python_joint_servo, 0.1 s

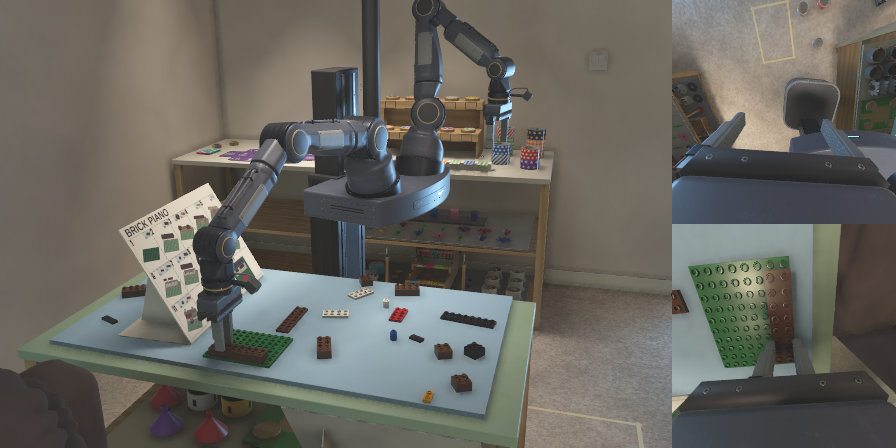R joints 91 63 6 38 -7 59 -101, 71 -802 50, 0 0 -100, 24 -97 0, 25. L joints 25 -9 20 132 -21 56 7, 271 266 316, 0 0 -100, 0 -100 0, 110. Torso joints 582. Base. Camera 987 -1705 719, -53 79 -31, 83 55 -3
right.servo_j([1.589, 1.099, 0.112, 0.672, -0.119, 1.026, -1.754])
right.gripper.move(0.025)
left.servo_j([0.436, -0.152, 0.357, 2.305, -0.358, 0.980, 0.119])
left.gripper.move(0.110)
torso.move(0.582)
base.move(0.000, 0.000, 0.000)

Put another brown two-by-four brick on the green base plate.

right.servo_j([1.589, 1.099, 0.111, 0.684, -0.119, 1.013, -1.753])
right.gripper.move(0.035)
left.servo_j([0.435, -0.154, 0.359, 2.303, -0.356, 0.986, 0.119])
torso.move(0.581)
